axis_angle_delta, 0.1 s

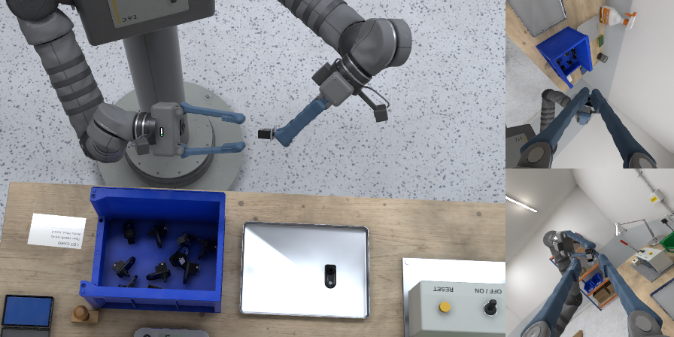R 535 71 442, 41 89 20, 79 -24 -56, 36. L 574 153 461, 25 -77 -59, 49 -43 76, 4. Camera 1068 -113 1782, -32 13 -94, 30 95 3

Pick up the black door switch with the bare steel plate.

right position: 0.0 0.2 0.0; rotation: 0.74 0.11 -0.66 0.3
left position: -0.1 -0.3 -0.2; rotation: -0.72 0.69 -0.09 0.6; gripper: 0.0
